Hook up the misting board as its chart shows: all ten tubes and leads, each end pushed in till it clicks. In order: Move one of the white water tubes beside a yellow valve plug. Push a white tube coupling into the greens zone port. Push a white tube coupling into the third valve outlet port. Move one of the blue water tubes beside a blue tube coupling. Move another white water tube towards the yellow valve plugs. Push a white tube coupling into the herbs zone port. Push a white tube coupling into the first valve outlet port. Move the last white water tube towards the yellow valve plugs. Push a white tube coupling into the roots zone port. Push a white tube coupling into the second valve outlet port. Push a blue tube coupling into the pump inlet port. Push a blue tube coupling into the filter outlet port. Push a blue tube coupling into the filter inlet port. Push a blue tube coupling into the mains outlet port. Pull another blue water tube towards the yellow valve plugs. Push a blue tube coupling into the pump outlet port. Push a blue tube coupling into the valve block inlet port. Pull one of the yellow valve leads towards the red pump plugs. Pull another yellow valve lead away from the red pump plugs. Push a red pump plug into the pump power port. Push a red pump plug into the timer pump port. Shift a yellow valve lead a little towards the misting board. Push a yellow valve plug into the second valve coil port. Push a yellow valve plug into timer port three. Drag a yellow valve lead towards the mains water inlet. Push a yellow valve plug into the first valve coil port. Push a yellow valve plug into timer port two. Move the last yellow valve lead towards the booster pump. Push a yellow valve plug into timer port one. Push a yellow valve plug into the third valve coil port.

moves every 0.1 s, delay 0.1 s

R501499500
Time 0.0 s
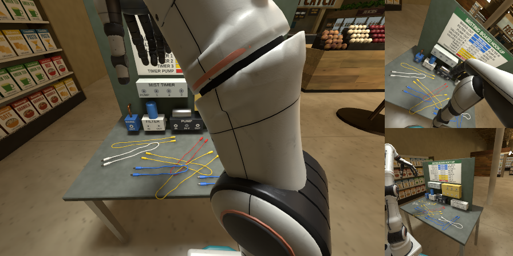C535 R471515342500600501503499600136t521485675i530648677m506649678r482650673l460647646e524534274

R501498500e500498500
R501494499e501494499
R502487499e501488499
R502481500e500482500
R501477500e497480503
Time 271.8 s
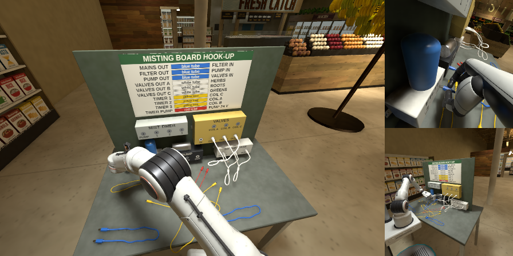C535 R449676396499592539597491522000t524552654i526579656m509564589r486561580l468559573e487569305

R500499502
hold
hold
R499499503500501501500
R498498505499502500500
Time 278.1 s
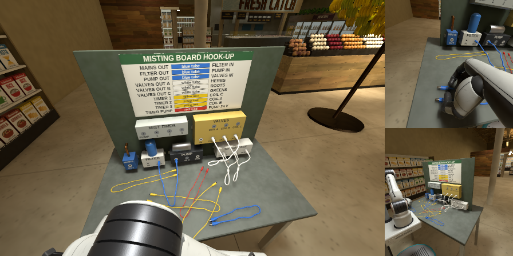C535 R400688310455588512526500597010t524544654i525590657m509561605r486557594l470556584e487552264

hold
R497505513494499503500
R493510524488498504500
R495512520488498504500
R498510507491499503500
R501508501
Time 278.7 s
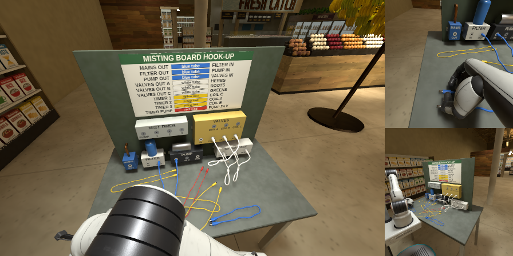C535 R397692316450587499524515596010t524544654i525590657m509561605r486557594l470556584e487553271

R501506501
R502504503504502499500
R502502505508504498500
R501500507506505498500
R501500508502505499500
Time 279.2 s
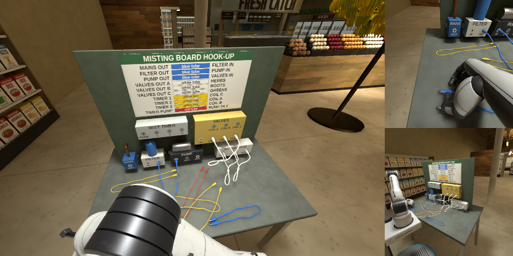C535 R398695318451587504527510596010t524544654i525590657m509561605r486557594l470556584e484556271

R502500509501506500500
R502500509502506500500
R501500507505504498500
R501501504508503497500
R500501501506502498500
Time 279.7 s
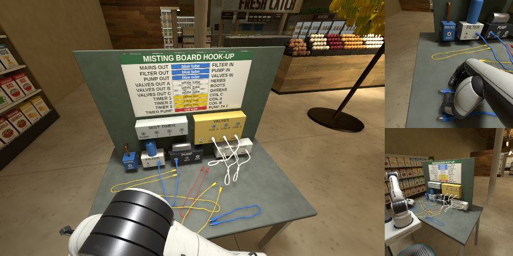C535 R398696323454588513536504593010t524544654i525590657m509561605r486557594l470556584e480559270

hold
R501499500501500500500
hold
hold
hold
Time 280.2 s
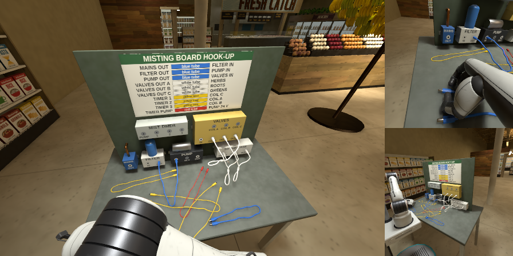C535 R398696323456588518537500593010t524544654i525590657m509561605r486557594l470556584e480560270

Rt500504500i500495500
Rt500505500
Ri501494499
Rt500503500i501494499
Ri501494500
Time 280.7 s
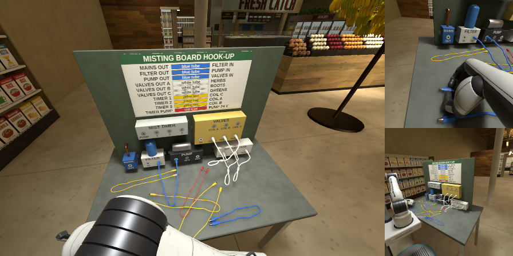C535 R398696323455588518537500593003t524549654i526584657m509561605r486557594l470556584e480560270

Rt500503500i500495500
Rt500499499i500499499
R501500500t500502498i500498498m500500498r500500498l501500499
R501501500t501503498i501497498m500500495r500500496l501501496
R501501500r500500496
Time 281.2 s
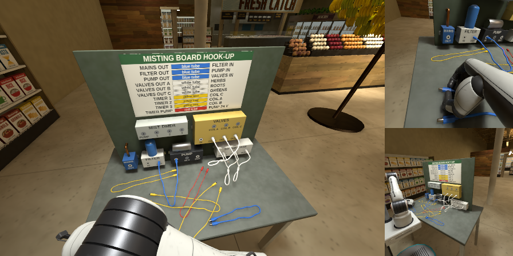C535 R398696323455588518537500593000t524549654i526580656m509561604r486557593l470556583e480560270

R501501500t500504499i500496499m500500495r500500496l501501496
Rm500500496r500500496l501501497
Rm500500496r500501496l500501497
Rt500505499m500500496r500501496l500501497
Rm500500496r500501496l500501497
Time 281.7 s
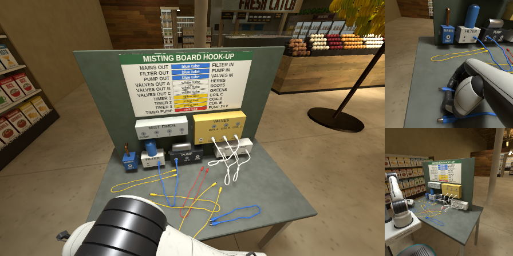C535 R398696323455588518537500593000t525550654i526579656m509562596r486558586l470558577e479560270

Rm500500496r499501496l500501497
Ri501496498m500501496r499501497l500501497
hold
Rm500502498r500502498
R501499500t501508497i501492497m500501501r500502500l500500501
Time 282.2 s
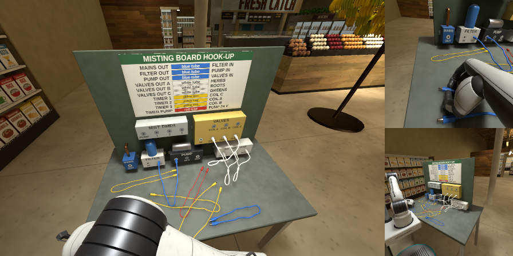C535 R398696323455588518537500593000t525550655i526579656m509563590r486559581l469559573e479560270

R501498500t502516492i503486492m500500503r500501501l501499502
R501496500t503523488i505479487m500500502l501499501
R501490500t502522488i504480487m500500499r500501499l500500499
R504481504500502499500t501518491i503483490m500501497r499501497l500501498
R511470514500508498500t501514494i503486493m500501496r499501497l500501497
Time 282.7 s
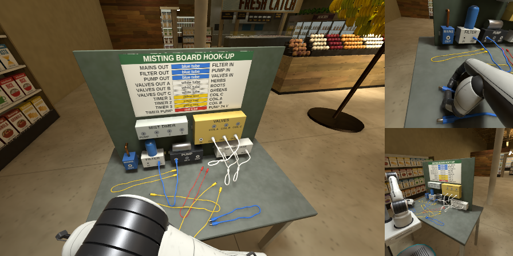C535 R399693323456588518537500593000t525551654i526579656m509563591r486561581l469559573e482557269

R519465525500515497500t500511495i502489495r500501498l500501498
R526471534500520495500t500514493i502486493m500500499r500501499
R530481540500523494500t501517492i503484491m500500501l501500501
R531488544500525494500t502519490i504482489
R532491546500526494500t502521488i502480487r500500501
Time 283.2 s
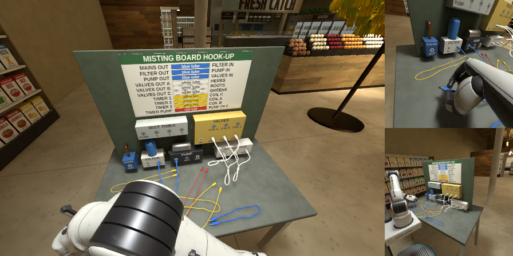C535 R411679340470591530565496576000t525551655i530579657m509564588r486562579l469560571e485555276

R532494548500525494500t503523487i502478485
R531496550500525494500t503523487
R529498551501525494500
R526499550501524494500
R521500547501520494500
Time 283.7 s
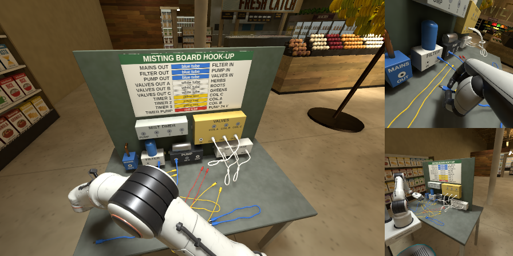C535 R428677367496593537591489539000t524552655i526579657m509564589r486562580l469560572e480568291

R515500541501516496500
R508501532501510498500
R503500523501505499500
R502500511501502499500
Rt503522488i505479486
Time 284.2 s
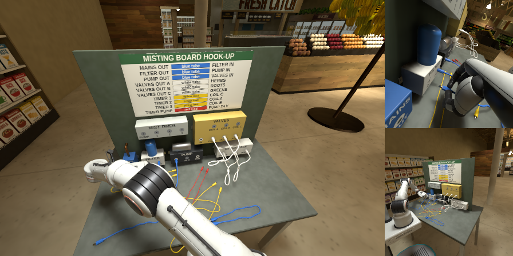C535 R434677385509593536597484519000t525551655i526579657m509564589r486562580l469560572e476581301

Rt503520489i504481488r500500499
Rt502516492i503484491m500500499r499501498l500500499
Rt501511494i502488493
Rt501510495i502489494
R500498498
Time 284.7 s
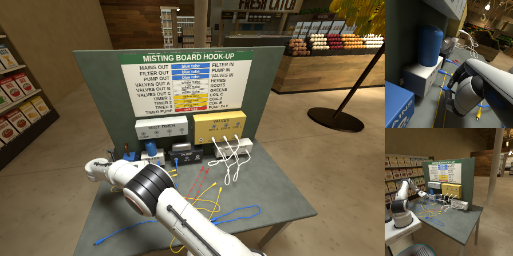C535 R434677385509593537597483519000t525551655i526579657m509564588r485562578l468560571e476581301

Rm500500501r500500501l501500501
hold
hold
R498498509500500495500
R496497517499500491500
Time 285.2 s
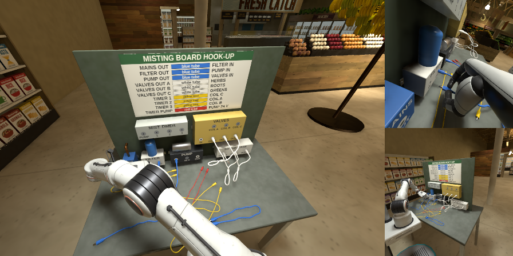C535 R434677385510593537597482519000t524551655i526579657m509564588r485562579l468560572e475583302

R497499516499500493500t502513494i503487493
R499500512t502515492i503485491
R500499507t502518491i503483490
R500499505t502517491
R500499504t501515492i501485491r500500499
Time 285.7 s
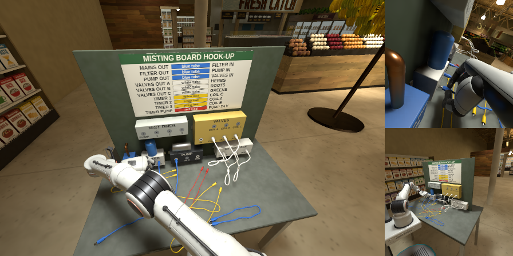C535 R433676392518592535595474519000t525551655i530579657m509564589r485562579l468560572e473593305

R499498505t502512494i497488492
Rt504514493i499486491
Rt504512494i502488493
Rt504514493i503486492
Ri503487492
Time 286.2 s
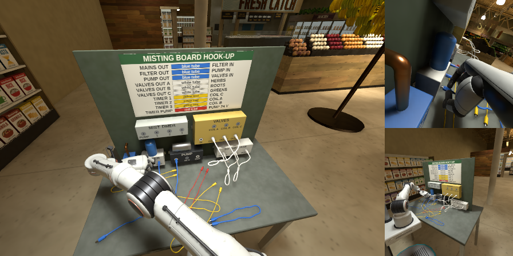C535 R432676393517592536595474519000t523551655i526579657m509564589r486562579l468560572e473594306

Rt504511495i502490494
Rt504512494i502488493
Rt504515492i503485491
R500499502500501500500t504518491i503483490
R499498505500502500500t504520490i503481488
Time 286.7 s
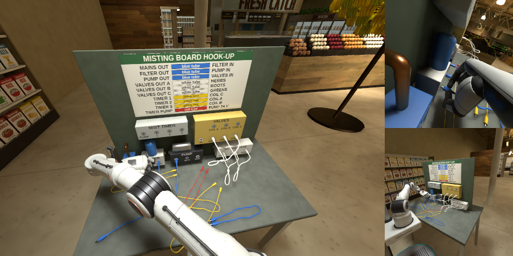C535 R432676393518592536595474519000t525551655i529579657m509564589r486562579l468560572e473595306

R497498508500503500500t504521489i500477485
R496499508500503500500t506521489i499475483
R500500508500503500500t508522488i505477485
R501500507500503500500
R500499508
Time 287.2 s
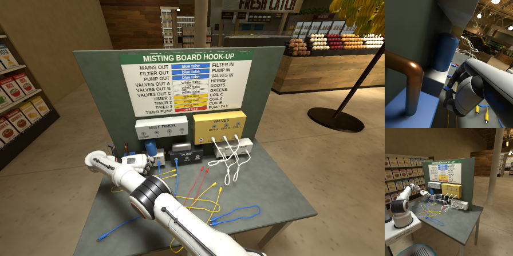C535 R431676396520592534596475513000t522553654i526580657m509564589r486562579l468560572e471606309

R501500508t505522488
R502499508
hold
hold
hold
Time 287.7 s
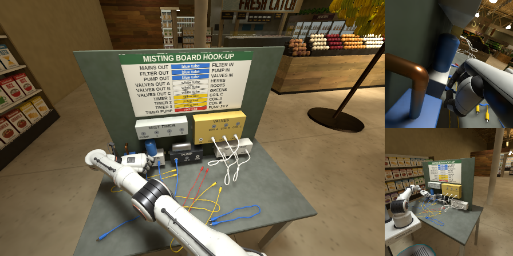C535 R431676397520592534596475511000t520553654i526581658m509564589r486562579l468560572e471609309

R501500506
R501500507
R502499507
R502500504500500500500
hold
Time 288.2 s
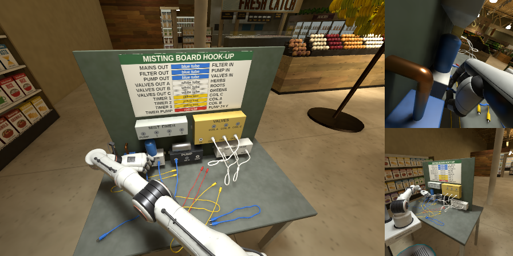C535 R431676398520592534596475511000t520553654i526581658m509564589r486562579l468560572e471611310

hold
R501499502
R501499500500500500500t506516491i504481489
R501499499t502506498i501493497
Rt500499500i500501500
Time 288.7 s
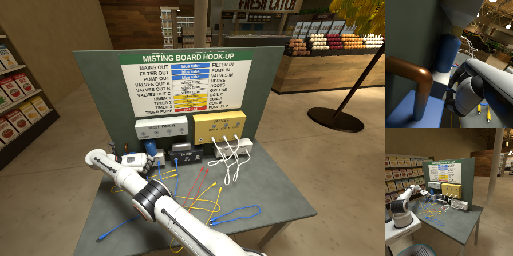C535 R431676398520592535596475511000t520553654i526581658m509564589r486562579l468560572e471610309

hold
Rt500497500i500501500
Rt500497500i500502500
Rt500494500i499506499m500499503r500499502l500499502
Rt502493500i499508498m500499508l501496504
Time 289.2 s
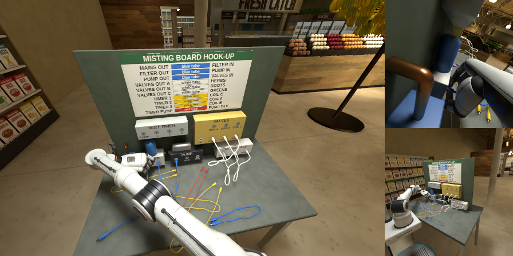C535 R431676398520592535596475511004t520549654i525586658m509564589r486561579l468559572e471611309

Rt503495501m500499508r500497508l501498506
Rt503498501i500501500m500500509r500498505l502497505
Rt502499500m500499508r500498508l501499507
Rm500500503r500499507
Rt501500500m500500503r500499506l500501504
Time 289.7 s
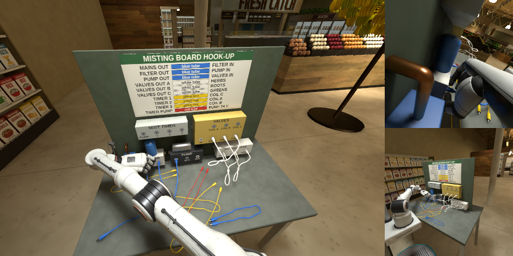C535 R431676398520592535596475511011t524544654i525590657m509562602r486558591l469555582e471611309

Rm500500503l501500502
hold
Rl501500501
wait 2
R502499498
hold
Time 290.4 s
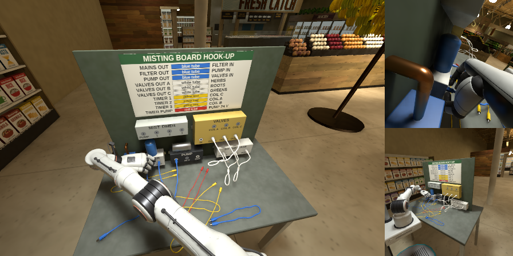C535 R431676397520592535596475511011t524544655i525590657m509562605r486557594l470556584e471610309

hold
R502497493
R503495487
R503493479
R505492472
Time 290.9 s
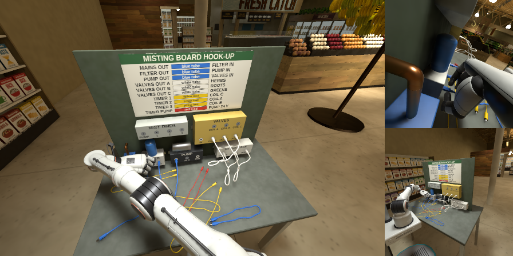C535 R431675393520592535596475511011t524544655i525590657m509562605r486557594l470556584e472601307

R506486461
R506481452
R507479452
R508480458
R508483467
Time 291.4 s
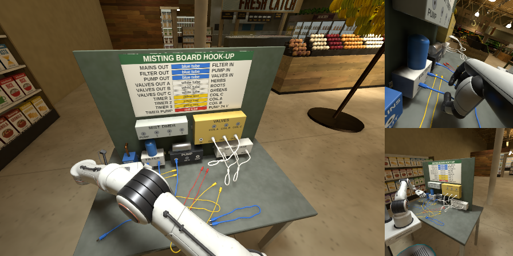C535 R435667370519591536596476511011t524544655i525590657m509562605r486557594l470556584e475576295

R507486476499501500500
R505492488
R502497496
hold
R501500500500500499500
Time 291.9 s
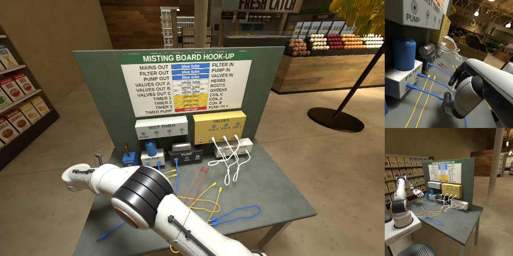C535 R436663364519592535596476511011t524544655i525590657m509562605r486557594l470556584e477571292

hold
hold
B497505503
B491513508
B484524513
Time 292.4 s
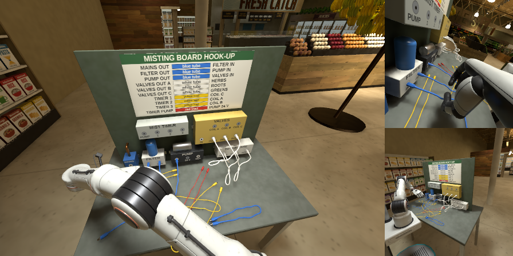C535 R436663364519592535596476511011t524544655i525590657m509562605r486557594l470556584e477571291

B477533518
B472540522
B468546526
B464550529
B463552530
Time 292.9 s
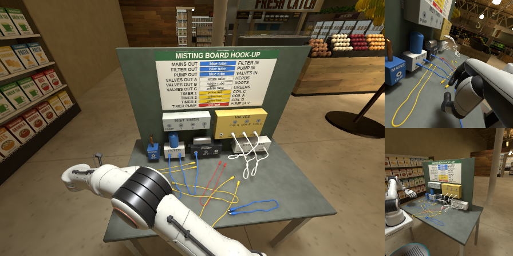C535 R436663364519592535596475511011t524544655i525590657m509562605r486557594l470556584e477571292

B463552530
B465550529
B468545526
B473539522
B479531518
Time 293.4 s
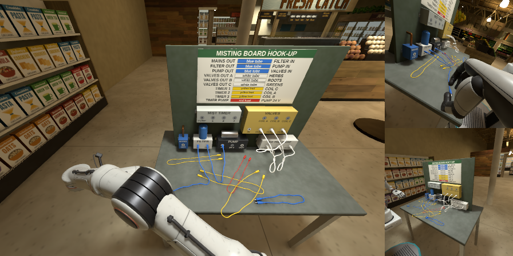C535 R437663364520591535596475511011t524544655i525590657m509562605r486557594l470556584e478571292

B485522513
B492512507
hold
hold
hold
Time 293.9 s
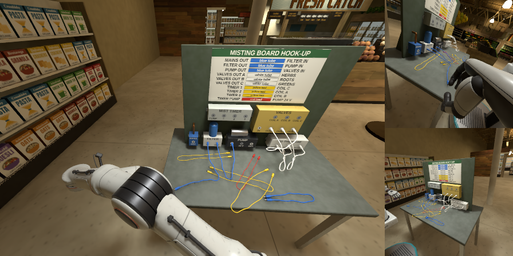C535 R437663364520591535596475511011t524544655i525590657m509562605r486557594l470556584e477571292

hold
R500499499
hold
hold
R506500500498495498500
R511502501496489496500
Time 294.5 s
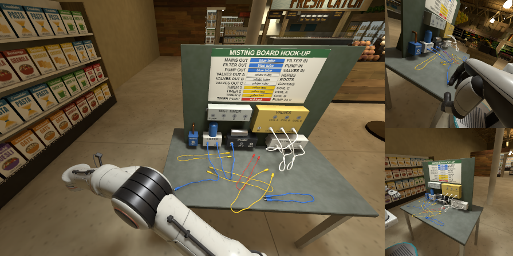C535 R437663364520592535596475512011t524544655i525590657m509562605r486557594l470556584e478570292

R514502502493482495500
R516502502491478495500
R517502501490476495500
R519503501490475496500
R520503502490475497500
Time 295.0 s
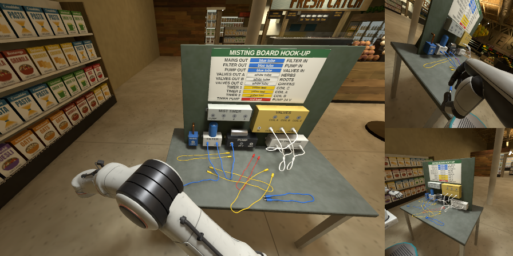C535 R444665365516595528581471550011t524544655i525590657m509562605r486557594l470556584e488557287

R521504503490475498500
R522504503489475500500
R524505503489476501500
R526505504489476503500
R527507504490476505500
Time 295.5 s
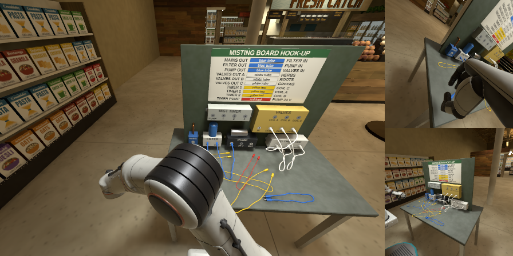C535 R455669367508599514547484586011t524544655i525590657m509562605r486557594l470556584e507543284

R529507504491476507500
R530508503491476508500
R532509503492477510500
R533510504493478512500
R532510504495479513500
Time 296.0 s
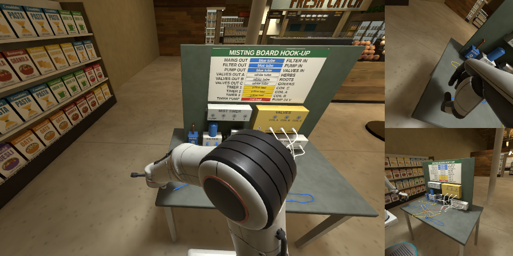C535 R469675368492600497505503600011t524544655i525590657m509562605r486557594l470556584e526536282

R531511503496480514500
R530513501497482515500
R529513503499484516500
R525512505501485517500
R520514502501487516500
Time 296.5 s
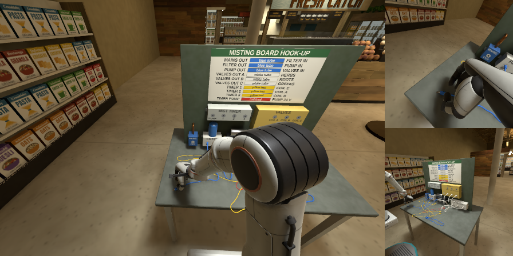C535 R483682369470594485468505595011t524544655i525590657m509562605r486557594l470556584e535538294

R514514500500490512500
R507513499499494508500
R502509499
R501503499500500501500
hold
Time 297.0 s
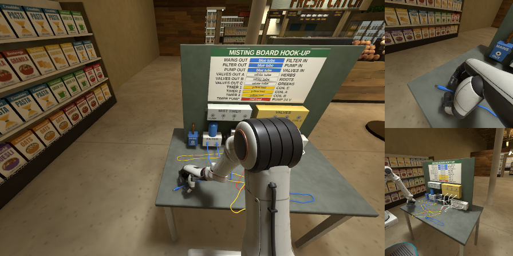C535 R487688369458588479455499589011t524544655i525590657m509562605r486557594l470556584e539544305

hold
hold
hold
R500499500
R499500500
R499500500
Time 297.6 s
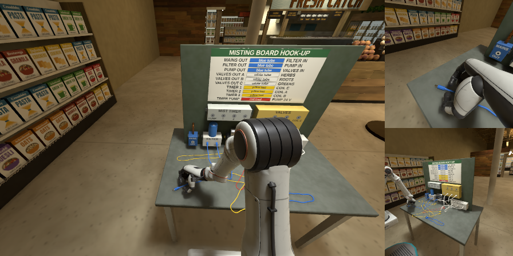C535 R487688369458589480455499589011t524544655i525590657m509562605r486557594l470556584e538544305

hold
hold
R499500500
R487506501500499500500
R476512501500498501500
R482515500
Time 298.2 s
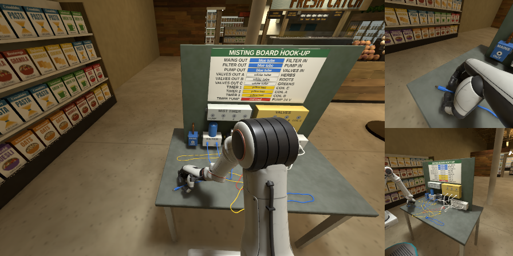C535 R483690369458588479454499589011t524544655i525590657m509562605r486557594l470556584e535546308

R495513500501499500500
R501510499
R501507499
hold
R501500500
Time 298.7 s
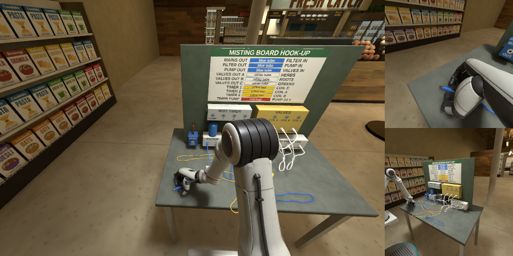C535 R480696369458588479453499588011t524544655i525590657m509562605r486557594l470556584e534550313

hold
hold
Rt500502500i500497500
Rt500505500i501495500
Ri501495500
Rt500503500i501494500
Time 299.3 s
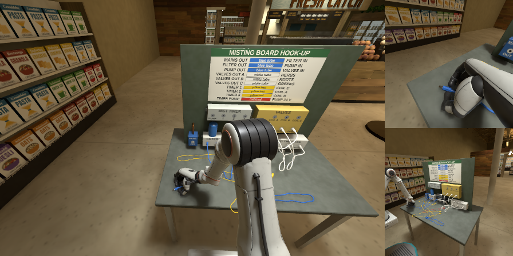C535 R480696370458588479453499588004t524548655i526586657m509562605r486557594l470556584e534550313

Rt500502500i500495500
Rt500502500i500494500
Rt500503500i500499500
R500500499t500500499i500498498
Rt501502498i501496497m500500496r500500496l500500497
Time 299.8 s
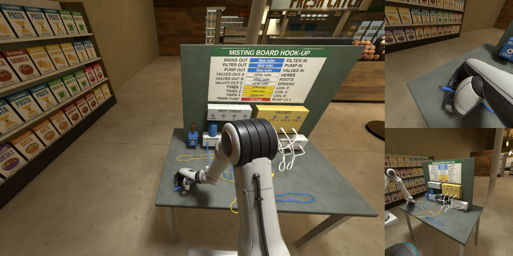C535 R480696370458588479453499588001t524550655i526581657m509562605r486557594l470556584e534550313

R500501499l501500496
Rt501504498i501495498m500500495r500500496l501501496
R501500499t500504499m500500495r500500496l501501496
Rr500500496
R501501499m500500496r500501496l500501497
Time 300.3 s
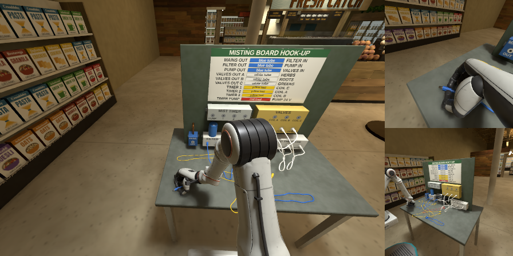C535 R480697370458588479453499588000t525550654i526580656m509562597r486557587l470557578e534550313

Rm500500496r500501496l500501497
R501500499
Rm500500496r500501496l500501497
hold
Rm500501497r499502498l500501498
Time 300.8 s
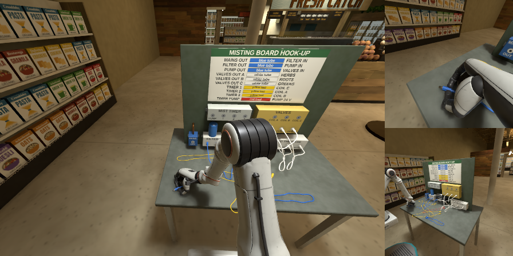C535 R480697370458588479453499588000t525550654i526580656m509562591r486558581l469559574e534550313

hold
Rm500501498r499502499
R501499499t500506498i501495498m500501500
R501498499t501513494i502488494m500500502r500500501l501499502
R500497499t502521490i504481489
R500492499t503522489i504479488m500499500r500501500l501500500
